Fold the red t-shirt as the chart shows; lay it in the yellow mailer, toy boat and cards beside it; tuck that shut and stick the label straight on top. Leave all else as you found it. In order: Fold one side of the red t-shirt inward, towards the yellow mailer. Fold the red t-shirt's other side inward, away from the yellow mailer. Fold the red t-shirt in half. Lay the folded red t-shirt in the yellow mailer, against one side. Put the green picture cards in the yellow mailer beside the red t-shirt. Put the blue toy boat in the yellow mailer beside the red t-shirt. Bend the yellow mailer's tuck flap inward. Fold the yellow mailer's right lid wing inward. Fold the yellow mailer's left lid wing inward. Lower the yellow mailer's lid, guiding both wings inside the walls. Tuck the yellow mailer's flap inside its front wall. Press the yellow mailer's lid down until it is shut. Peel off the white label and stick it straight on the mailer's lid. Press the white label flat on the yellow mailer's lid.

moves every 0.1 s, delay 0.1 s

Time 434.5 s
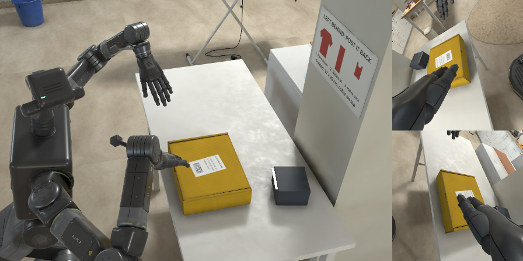C541 R472744471494599488547514587030t556604574i527643596m504653602r482645598l460622585e455726385 L454744584492599512445486582030t556396575i527356597m504347602r482355598l460377586e395739632

Rr500502498
Rr500502498
hold
Rr500501498
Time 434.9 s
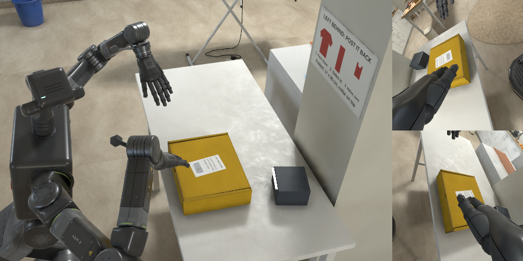C541 R472744471494599488547514587030t556604574i527643596m504653602r482646597l460622585e455726385 L454744584492599512445486582030t556396575i527356597m504347602r482355598l460377586e395739632

hold
hold
Rr500502498
Rr500502498
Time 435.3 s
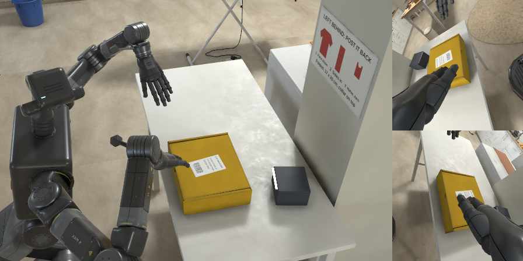C541 R472744471494599488547514587030t556604574i527643596m504653602r483644599l460622585e455726385 L454744584492599512445486582030t556396575i527356597m504347602r482355598l460377586e395739632

hold
Rr500501498
hold
hold
Rr500502498
Rr500502498
hold
Rr499501498
hold
hold
Rr500502498
Rr500502498
hold
Rr500501498
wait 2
Rr500502498
done
